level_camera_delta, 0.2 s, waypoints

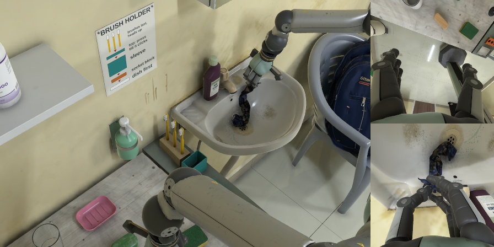R 276 1121 1212, -22 96 15, -69 -4 -72, 0, tips 0 -7 144, 23 -2 145, 0 10 149, -23 -3 145. L -30 920 382, 0 100 0, 53 0 85, 126, tips 0 76 145, 23 -74 147, 0 -74 147, -23 -74 147. Base. Camera 1259, 1 75 66, 100 -1 0

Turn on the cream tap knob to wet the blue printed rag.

R517502468492501486500t500507497i500499500m500488495r500498499 L499500501 B500500500
